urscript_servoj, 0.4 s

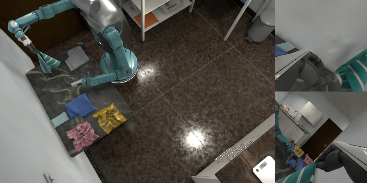R joints 111 3 -61 25 129 -82 -64, 629 27 1132, -2 50 -86, -4 86 50, 0, tips 13 41 124, 22 47 125, 4 48 126. L joints 12 37 -5 110 84 -27 40, 555 208 890, 30 -94 -14, -95 -30 0, 38, tips 15 -20 124, 21 -73 125, 4 -74 125. Torso joints 209. Base. Camera 483 1157 2409, -20 -31 -93, -81 59 -3
servoj([1.9372, 0.0471, -1.0693, 0.4414, 2.2515, -1.4333, -1.1257]) # right
rq_move(255) # right
set_thumb([0.013, 0.041, 0.124]) # right
set_index([0.022, 0.047, 0.125]) # right
set_middle([0.004, 0.048, 0.126]) # right
servoj([0.2161, 0.6450, -0.0838, 1.9138, 1.4725, -0.4728, 0.6905]) # left
rq_move(153) # left
set_thumb([0.015, -0.020, 0.124]) # left
set_index([0.021, -0.073, 0.125]) # left
set_middle([0.004, -0.074, 0.125]) # left
set_torso([0.209])
set_base([0.000, 0.000, 0.0000])

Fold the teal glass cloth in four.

servoj([1.9389, 0.0428, -1.0688, 0.4309, 2.2518, -1.4374, -1.1309]) # right
rq_move(254) # right
set_thumb([0.016, 0.054, 0.120]) # right
set_index([0.020, 0.039, 0.121]) # right
set_middle([0.004, 0.043, 0.123]) # right
servoj([0.3321, 0.5899, -0.1561, 1.8298, 1.4098, -0.4777, 0.7197]) # left
set_middle([0.003, -0.074, 0.125]) # left
